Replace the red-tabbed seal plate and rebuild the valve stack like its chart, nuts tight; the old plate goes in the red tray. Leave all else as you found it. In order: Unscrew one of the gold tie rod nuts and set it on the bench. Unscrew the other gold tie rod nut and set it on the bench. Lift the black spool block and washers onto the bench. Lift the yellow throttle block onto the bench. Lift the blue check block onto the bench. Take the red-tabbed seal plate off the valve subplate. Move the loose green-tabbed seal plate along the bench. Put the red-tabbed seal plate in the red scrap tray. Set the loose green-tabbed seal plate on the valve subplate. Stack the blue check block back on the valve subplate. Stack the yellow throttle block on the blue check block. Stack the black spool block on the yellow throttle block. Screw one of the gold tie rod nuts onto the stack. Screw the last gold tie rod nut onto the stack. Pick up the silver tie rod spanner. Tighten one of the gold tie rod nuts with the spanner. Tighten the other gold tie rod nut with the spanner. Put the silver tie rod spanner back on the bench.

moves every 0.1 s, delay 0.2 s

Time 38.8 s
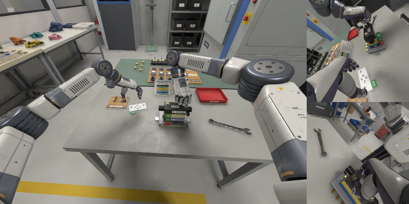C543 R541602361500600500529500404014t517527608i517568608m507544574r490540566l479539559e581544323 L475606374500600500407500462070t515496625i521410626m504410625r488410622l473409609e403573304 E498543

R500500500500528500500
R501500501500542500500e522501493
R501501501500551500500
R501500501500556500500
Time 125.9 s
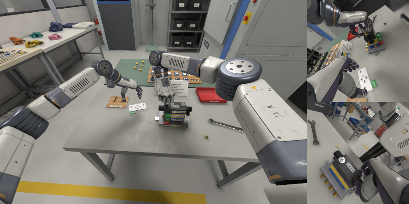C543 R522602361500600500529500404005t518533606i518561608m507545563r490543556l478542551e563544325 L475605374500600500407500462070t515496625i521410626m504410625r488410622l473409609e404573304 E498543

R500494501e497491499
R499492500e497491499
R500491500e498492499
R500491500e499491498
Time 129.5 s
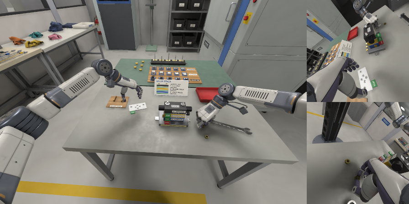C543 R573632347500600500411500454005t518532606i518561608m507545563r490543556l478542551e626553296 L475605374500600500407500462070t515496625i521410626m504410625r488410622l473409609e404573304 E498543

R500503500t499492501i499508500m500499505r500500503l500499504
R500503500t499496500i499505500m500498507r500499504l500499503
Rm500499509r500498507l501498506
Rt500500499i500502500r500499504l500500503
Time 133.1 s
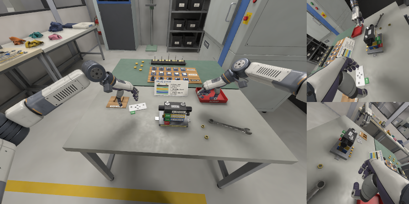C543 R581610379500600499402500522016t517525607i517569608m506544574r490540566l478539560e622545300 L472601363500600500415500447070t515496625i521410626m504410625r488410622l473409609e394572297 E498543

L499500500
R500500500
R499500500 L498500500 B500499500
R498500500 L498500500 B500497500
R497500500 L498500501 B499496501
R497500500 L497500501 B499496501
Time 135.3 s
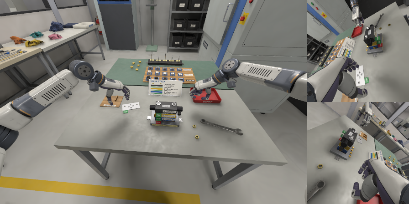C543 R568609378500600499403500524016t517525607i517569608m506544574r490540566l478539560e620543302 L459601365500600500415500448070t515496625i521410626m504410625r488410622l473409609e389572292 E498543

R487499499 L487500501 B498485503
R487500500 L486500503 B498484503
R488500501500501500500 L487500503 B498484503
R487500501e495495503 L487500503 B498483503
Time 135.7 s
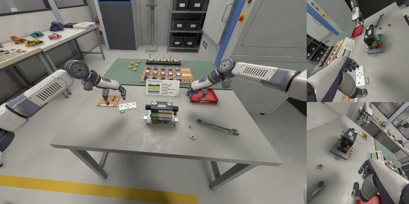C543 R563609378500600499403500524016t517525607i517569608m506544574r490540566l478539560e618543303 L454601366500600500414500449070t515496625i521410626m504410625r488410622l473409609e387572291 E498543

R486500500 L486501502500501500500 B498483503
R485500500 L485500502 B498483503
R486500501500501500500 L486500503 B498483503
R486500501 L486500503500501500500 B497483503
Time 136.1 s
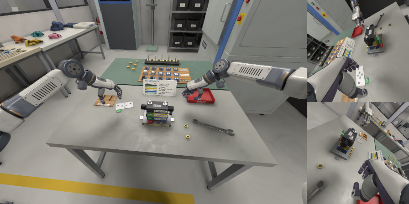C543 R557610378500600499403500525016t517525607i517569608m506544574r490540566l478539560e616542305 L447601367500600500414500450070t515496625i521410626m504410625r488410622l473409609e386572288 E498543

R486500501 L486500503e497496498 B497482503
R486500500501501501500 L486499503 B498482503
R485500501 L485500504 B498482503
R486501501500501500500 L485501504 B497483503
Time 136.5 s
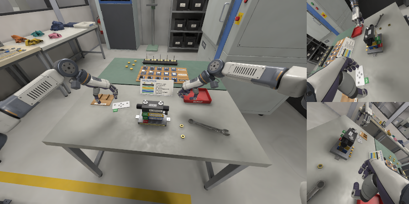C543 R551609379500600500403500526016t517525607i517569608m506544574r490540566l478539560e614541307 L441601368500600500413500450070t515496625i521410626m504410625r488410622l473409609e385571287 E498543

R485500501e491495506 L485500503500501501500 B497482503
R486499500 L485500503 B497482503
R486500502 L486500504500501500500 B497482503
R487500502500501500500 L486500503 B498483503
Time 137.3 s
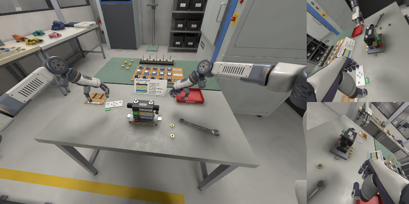C543 R539610379500600500404500528016t517525607i517569608m506544574r490540566l478539560e607540311 L429601371500600500413500452070t515496625i521410626m504410625r488410622l473409609e384570286 E498543

R487500502e491495504 L487500504 B497484502
R487500501 L487500504 B498485503
R488500502 L487500504500501500500 B498485503
R489501502500501500500 L488500504 B497485503
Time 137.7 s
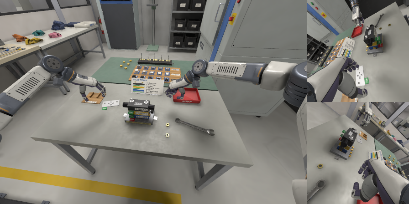C543 R533610380500600500404500529016t517525607i517569608m506544574r490540566l478539560e603539314 L423601372500600500412500452070t515496625i521410626m504410625r488410622l473409609e384570286 E498543

R488500501 L489500503 B497485502
R489499500 L490499502 B498486502
R489500502 L489500503 B498487502
R490501502 L489501504500501500500 B497488502
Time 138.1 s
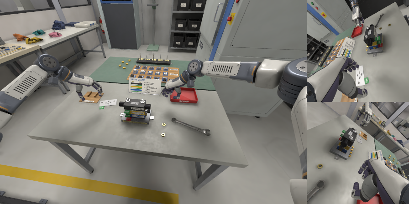C543 R528609381500600500404500530016t517525607i517569608m506544574r490540566l478539560e600539315 L418601374500600500412500453070t515496625i521410626m504410625r488410622l473409609e384569287 E498543

R490500501 L490501503 B498489502
R491499501500501500500 L491500502 B498489502
R492500502 L492500503 B498489502
R492500501 L491500502 B498490502
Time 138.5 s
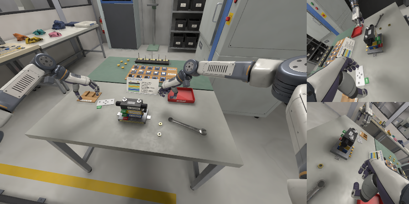C543 R524609381500600500405500530016t517525607i517569608m506544574r490540566l478539560e597539317 L414601375500600500411500454070t515496625i521410626m504410625r488410622l473409609e385569288 E498543

R493500501e494497502 L493500502 B498491502
R492500501e494496501 L493500502 B499491501
R493500501 L494500503 B499492501
R495501501500501500500 L495500503500501500500 B498493501
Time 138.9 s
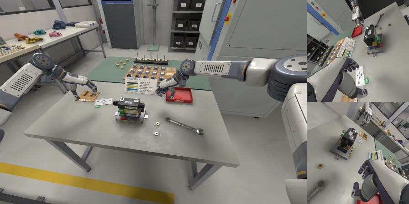C543 R521610382500600499405500530016t517525607i517569608m506544574r490540566l478539560e594538318 L410601376500600500411500454070t515496625i521410626m504410625r488410622l473409609e385568289 E498543

R495500501 L495500501 B499494501
R495499500 L495499501 B499495501
R496500501 L496500502 B499496501
R497500500 L497500501 B499496501
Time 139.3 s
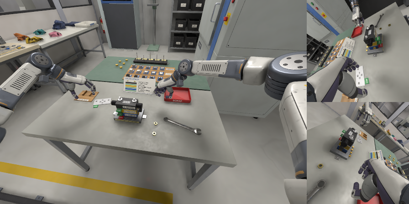C543 R518609382500600500405500531016t517525607i517569608m506544574r490540566l478539560e592538318 L408601377500600500411500455070t515496625i521410626m504410625r488410622l473409609e386568290 E498543

R498500501 L498500501 B499497501
L498500500 B500498500
R499500500
R499500501
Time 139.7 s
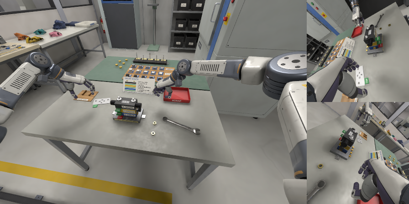C543 R517610382500600500405500531016t517525607i517569608m506544574r490540566l478539560e592538319 L407601377500600500411500455070t515496625i521410626m504410625r488410622l473409609e386568291 E498543

hold
hold
hold
hold
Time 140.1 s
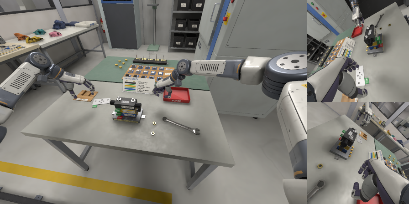C543 R517609382500600500405500531016t517525607i517569608m506544574r490540566l478539560e592538319 L407601377500600500411500455070t515496625i521410626m504410625r488410622l473409609e386568290 E498543

L512496498
L525491495
L537487493
L543485492500499500500
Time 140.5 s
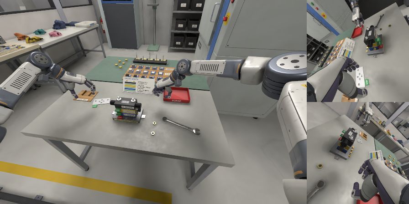C543 R517610382500600500405500531016t517525607i517569608m506544574r490540566l478539560e592538318 L410600377500600500411500455070t515496625i521410626m504410625r488410622l473409609e386568290 E498543

L548485492499496500500
L550486491498490499500
L552490491496482499500e501496502
L552493491494475498500
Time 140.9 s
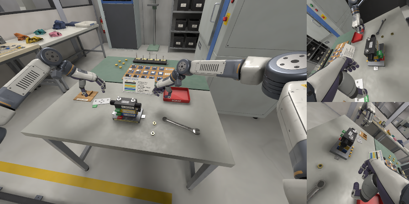C543 R517610382500600500405500531016t517525607i517569608m506544574r490540566l478539560e592538319 L431593373500600499414500449070t515496625i521410626m504410625r488410622l473409609e386568290 E498543

L551497491493468497500
L551499491493463496500
L546500492494464495500
L538499494495469495500
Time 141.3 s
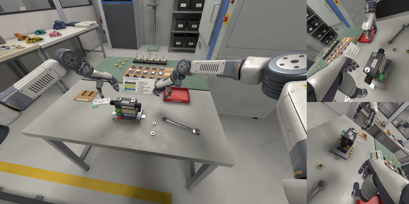C543 R517610382500600500405500531016t517525607i517569608m506544574r490540566l478539560e591538319 L451592369504600492439496421070t515496625i521410626m504410625r488410622l473409609e387567291 E498543

L528500495496477496500
L518500497498485498500
L508500499499493499500
L502500500
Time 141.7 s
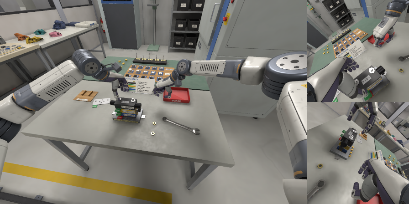C543 R517610382500600500405500531016t517525607i517569608m506544574r490540566l478539560e591538319 L466591367514598489476493403070t515496625i521410626m504410625r488410622l473409609e392567297 E498543

hold
hold
L500507500
L500514499
L500520499
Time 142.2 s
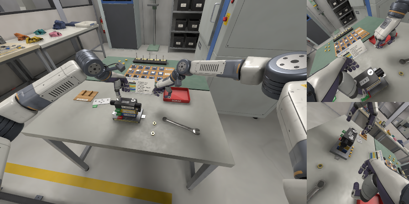C543 R517610382500600500405500531016t517525607i517569608m506544574r490540566l478539560e591538319 L467592367515598489477493403070t515496625i521410626m504410625r488410622l473409609e393568297 E498543

L500522500
L500518500e497505496
L500513500
L500510500
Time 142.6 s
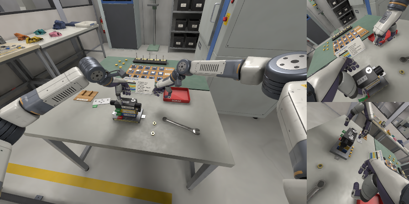C543 R517610382500600500405500531016t517525607i517569608m506544574r490540566l478539560e592538319 L467600367515598489477493403070t515496625i521410626m504410625r488410622l473409609e392571296 E498543

L500512500i500499500r500501500l500501500
L499512500t500494500i500502500m500502500
L500511500500500499500t500496500i500503500m500504500r500504500l500502500
L500507500t500497500l499500500
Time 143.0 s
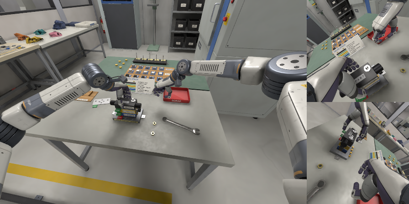C543 R517610382500600500405500531016t517525607i517569608m506544574r490540566l478539560e591538319 L467605367515598489477493403070t515495625i521410626m504410625r488410622l473411609e392573295 E498543

L500503500t500498500i500500499m500501500
Lt500488500i500505500m500503500
Lt500496500i500504500m500505500r500504500l499499499
Lt500499500i500502500m500501500l499501499
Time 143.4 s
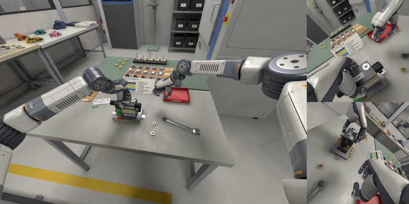C543 R517610382500600500405500531016t517525607i517569608m506544574r490540566l478539560e592538319 L467607367516598489477493403063t515491625i521413625m504413625r488414622l473415610e392574295 E498543

Lt500490499i500506500m500502500r500505500l499503499
Lt501482497i500510499m500504499r500502500l499499498
L500500500t501477496i500513499m500507499r500504500l500502498
Lt503464490i500520497m501509498
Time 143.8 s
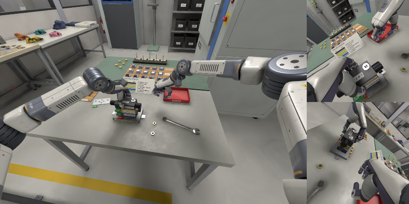C543 R517610382500600500405500531016t517525607i517569608m506544574r490540566l478539560e591538319 L467607367516598489477493403054t515486625i521417625m504417625r488418622l473419611e392574295 E498543

L500499501t503459487i499523496m501511498
L500498501t504458486i499524496r500506499
L500497501t504456484i499527494m500514497l500503500
L500495500
L500493500
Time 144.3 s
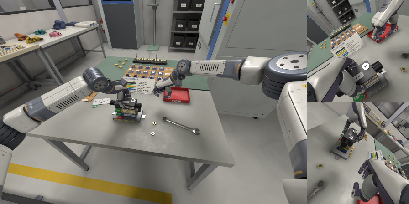C543 R517610382500600500405500531016t517525607i517569608m506544574r490540566l478539560e592538319 L467607367516598489477493403050t516483624i521418625m504419625r487420622l473420609e391574294 E498543

L500490500t503459485i500526495
L501488500t503461487i500524496m501512498l500502500
L501485500t502464489i500523496
L500481500t502466490i500522496m500511498r500505500
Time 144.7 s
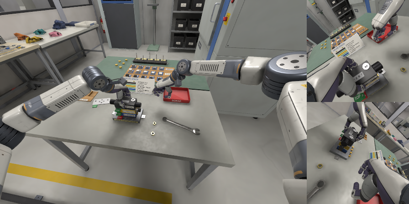C543 R517610382500600499405500531016t517525607i517569608m506544574r490540566l478539560e592538318 L467605366516598489477493403050t516483624i521418625m504419625r487420621l473422609e392573295 E498543

L499480501t501468491i500521497m500510498r500504500
L500481500t501469492i499520497
L500483500t501470492i499519497
L500483500m500509498
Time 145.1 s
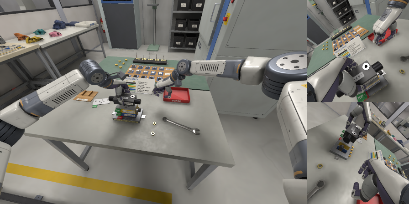C543 R517610382500600500405500531016t517525607i517569608m506544574r490540566l478539560e592538318 L467598367516598489477493403050t516484625i521418625m504419625r487420622l473422609e392570296 E498543

L500483500i500518497r501504499
L500483500t501468491i500520497m501510498
L500489499t502466491i500521497l500502500
L500495499t502465490
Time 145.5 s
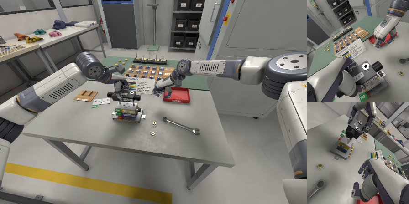C543 R517610382500600499405500531016t517525607i517569608m506544574r490540566l478539560e592538318 L467592367516598489477493403050t516484624i521418625m503419625r488420622l473423609e392568297 E498543

hold
L500497500
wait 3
L500497499
hold
hold
Lt501466490l501501500
hold
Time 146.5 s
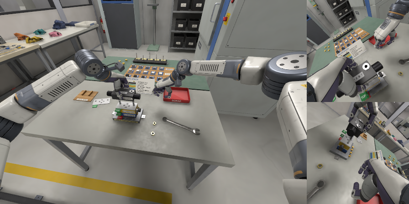C543 R517610382500600499405500531016t517525607i517569608m506544574r490540566l478539560e592538318 L467591366516598489477493403050t516484624i521418625m504419625r488420622l473423609e392567297 E498543

L494496498
L483495495
L470494492e480497481
L460495490e475494475
L453496488
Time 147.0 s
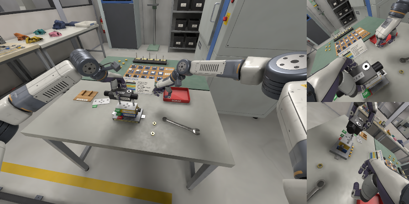C543 R517610382500600499405500531016t517525607i517569608m506544574r490540566l478539560e591538318 L462590365516598489477493403050t516484624i521418626m504419625r488420622l473422609e390567295 E498543

L449497487500500499500
L447499487
L446502487
L447506487
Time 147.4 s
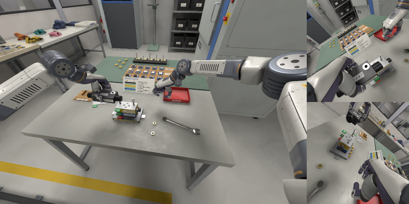C543 R517610382500600499405500531016t517525607i517569608m506544574r490540566l478539560e592538318 L440590360517598489477493403050t516484624i521418626m504419625r488420622l473422609e377565278 E498543

L448509487
L449512487
L450515488
L449516488
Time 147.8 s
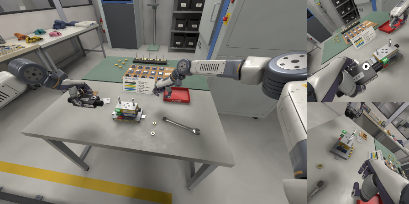C543 R517610382500600500405500531016t517525607i517569608m506544574r490540566l478539560e592538318 L418594354517598489477493403050t516484624i521418626m504419625r488420622l473422609e369564263 E498543

L449516487
L449516487
L450516487
L453518488
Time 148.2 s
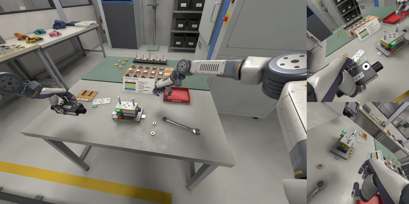C543 R517610382500600500405500531016t517525607i517569608m506544574r490540566l478539560e592538318 L396602349517598489477493403050t516484624i521418626m504419625r488420622l473422609e366562250 E498543

L458522490
L467527492
L478530494
L487530496
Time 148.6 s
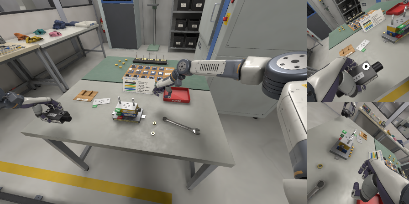C543 R517610382500600500405500531016t517525607i517569608m506544574r490540566l478539560e592538318 L378613344517598489477493403050t515484624i521418626m504419625r488420622l473422609e365561245 E498543

L495526498
L500519500l499502500e500501503
L501510500
L500503500
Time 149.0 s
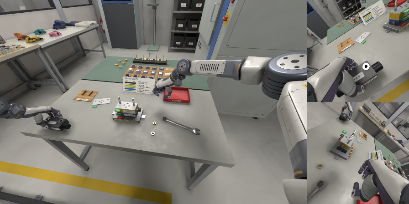C543 R517609382500600500405500531016t517525607i517569608m506544574r490540566l478539560e592538318 L375625343517598489477493403050t515484624i521418626m504419625r488420622l473422609e365563245 E498543

L501501499
L501503500t500482497i500511499m500505499r500502500l500501500
L501503500t500499500i500500501m500501500r500500501l501500500
Lt500502500i500498500m500498500r500498500l500498500
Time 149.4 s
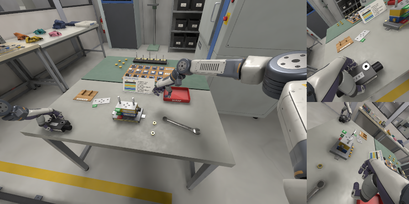C543 R517609382500600500405500531016t517525607i517569608m506544574r490540566l478539560e592537318 L375627344517598489477493403050t516484624i521418626m504419625r488420622l472423609e365563246 E498543

Lt500503500i500496500m500495500r500496500l500496500
L500500499t500503500i500496500r500496499l500495500
Lm500498500r500499500
Lt500508500i500497500m500498500r500496500l500495501
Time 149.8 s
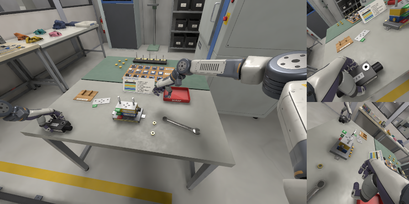C543 R517609382500600500405500531016t517525607i517569608m506544574r490540566l478539560e592538319 L375627344517598490477494403057t515487625i521415626m504416625r488417622l473420609e365563246 E498543

Lt500506499i500500499m500499500l500493500
Lt500504499
hold
Lt500499500
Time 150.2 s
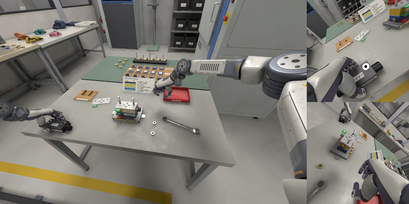C543 R517609382500600500405500531016t517525607i517569608m506544574r490540566l478539560e592538319 L374627344517598489477493403065t515494624i521413625m504414625r488413622l473411609e365563246 E498543

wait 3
L500499500t500503500i500497500m500497500r500497500l500497499
L500497500
L500493500
L500489500
L500481500
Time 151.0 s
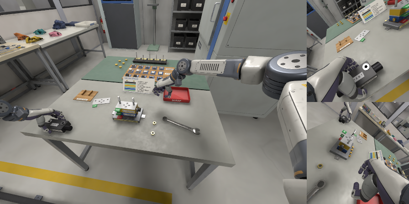C543 R517609382500600500405500531016t517525607i517569608m506544574r490540566l478539560e592538318 L374626343517598489477493403070t515496624i521411625m504411625r488410622l473408608e365562246 E498543

L502474501
L507468502
L513466503
L522467506
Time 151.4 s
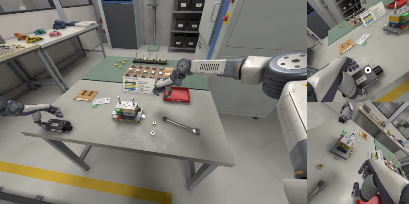C543 R517609382500600500405500531016t517525607i517569608m506544574r490540566l478539560e592537319 L376616344517598489477493403070t515496624i521411625m504411625r488410622l473408608e365560245 E498543

L531471509
L539475511
L543478512
L546480513
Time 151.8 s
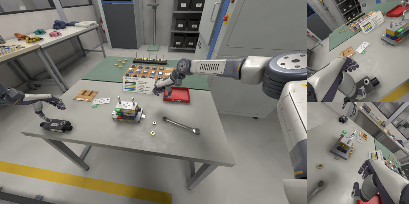C543 R517609382500600500405500531016t517525607i517569608m506544574r490540566l478539560e592538319 L388603347516598489477493403070t515496624i521410625m504411625r488410622l473408608e365560248 E498543

L547480513
L547482513
L547483513
L548487512e511502530
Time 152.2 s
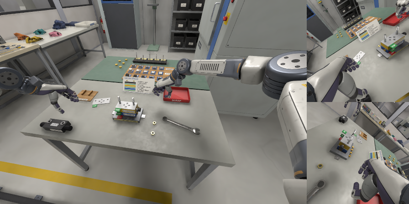C543 R517609382500600500405500531016t517525607i517569608m506544574r490540566l478539560e591537319 L408595353516598489477493403070t515496624i521410625m504411625r488410622l473408608e368563258 E498543

L549491511e512502529
L550496511e515503532
L550499511
L550499511
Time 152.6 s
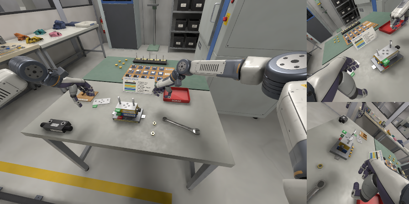C543 R517610382500600500405500531016t517525607i517569608m506544574r490540566l478539560e591538319 L428591358516598489477493403070t515496624i521410625m504411625r488410622l473408608e373565272 E498543

L551500510500500501500
L551500510
L550500511
L543501510
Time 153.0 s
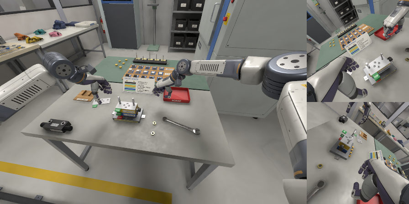C543 R517609382500600500405500531016t517525607i517569608m506544574r490540566l478539560e592538319 L447591362516598489477493403070t515496624i521410625m504411625r488410622l473408608e379566282 E498543

L535500507e521499522
L525499505501499500500e515498515
L516500503e509498509
L508500502500500500500
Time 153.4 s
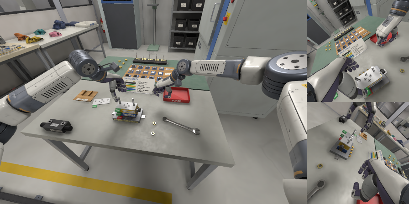C543 R517610382500600500405500531016t517525607i517569608m506544574r490540566l478539560e591538319 L465591366515598489478493403070t515496624i521410625m504411625r488410622l473408608e391567296 E498543

hold
L500500500
hold
hold
